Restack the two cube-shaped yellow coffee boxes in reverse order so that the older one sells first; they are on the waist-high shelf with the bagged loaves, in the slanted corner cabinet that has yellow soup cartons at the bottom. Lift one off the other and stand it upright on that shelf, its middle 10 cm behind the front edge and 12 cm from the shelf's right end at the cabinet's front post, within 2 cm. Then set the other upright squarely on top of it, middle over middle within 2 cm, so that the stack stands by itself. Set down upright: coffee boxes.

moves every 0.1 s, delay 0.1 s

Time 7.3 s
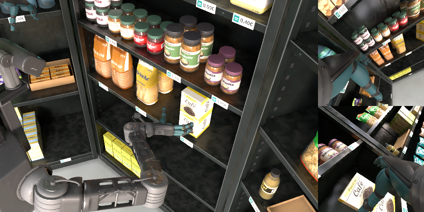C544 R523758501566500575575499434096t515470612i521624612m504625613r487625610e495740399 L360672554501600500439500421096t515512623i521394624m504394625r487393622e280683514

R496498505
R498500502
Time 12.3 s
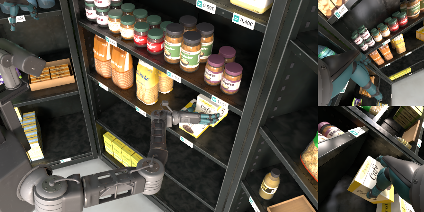C544 R558754509565498576576500435096t503509624i521633606m504631610r487632605e494737405 L360672554501600500439500421096t515512623i521394624m504394625r487393622e280683514

R526519477501498499500
R517530485
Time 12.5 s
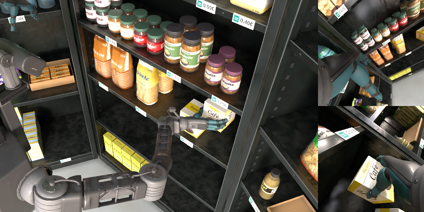C544 R564757504564497577577501436096t503509624i521633606m504631610r487632605e495738400 L360672554501600500439500421096t515512623i521394624m504394625r487393622e280683514

R510540492
R504548497
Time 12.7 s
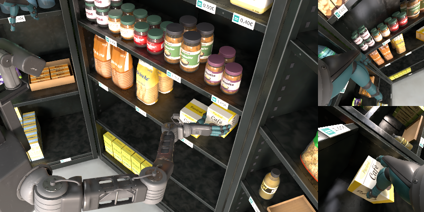C544 R566765502563496577577501437096t503509624i521633606m504631610r487632605e495741401 L360672554501600500439500421096t515512623i521394624m504394625r487393622e280683514

R501550499
R500544499
